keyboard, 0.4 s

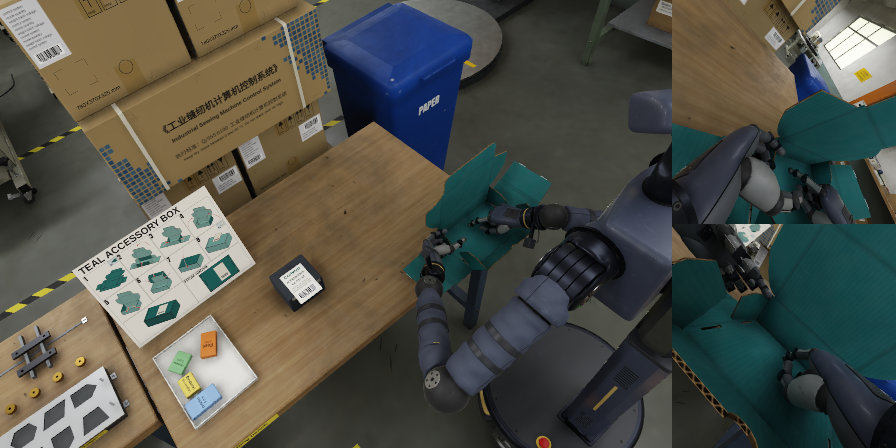R 308 1256 874, -24 96 15, -79 -29 54, 0, tips 33 78 94, 29 110 121, 6 40 64, -10 38 59, -22 38 54. L 177 1161 807, 80 14 59, 60 -33 -73, 37, tips 16 -11 125, 15 -82 125, 6 -43 75, -10 -40 66, -22 -39 60. Base. Camera 2047, -11 79 60, 99 14 0

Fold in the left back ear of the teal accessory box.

L> d4 f3 s6 index -1 -1 0
